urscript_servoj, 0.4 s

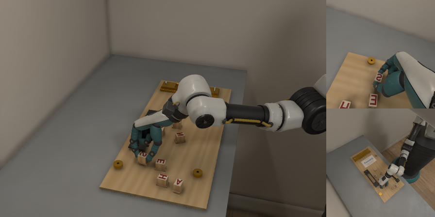R joints 31 4 74 -10 -65 49, 631 -290 41, 21 23 -95, 73 -68 0, 9, tips 15 29 124, 16 64 125, 6 44 66, -9 40 58, -21 40 53. Torso joints 369. Base. Camera 785 439 654, -23 -81 -53, -96 27 1
servoj([0.5397, 0.0682, 1.2905, -0.1827, -1.1364, 0.8587])
rq_move(231)
set_thumb([0.015, 0.029, 0.124])
set_index([0.016, 0.064, 0.125])
set_middle([0.006, 0.044, 0.066])
set_ring([-0.009, 0.040, 0.058])
set_little([-0.021, 0.040, 0.053])
set_torso([0.369])
set_base([0.000, 0.000, 0.0000])

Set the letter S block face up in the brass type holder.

servoj([0.4400, 0.3715, 1.5146, 0.4018, -1.2259, 0.4327])
rq_move(255)
set_thumb([0.016, 0.041, 0.121])
set_index([0.017, 0.053, 0.122])
set_middle([0.006, 0.044, 0.063])
set_ring([-0.010, 0.041, 0.056])
set_little([-0.021, 0.041, 0.051])
set_base([0.000, 0.000, 0.0001])
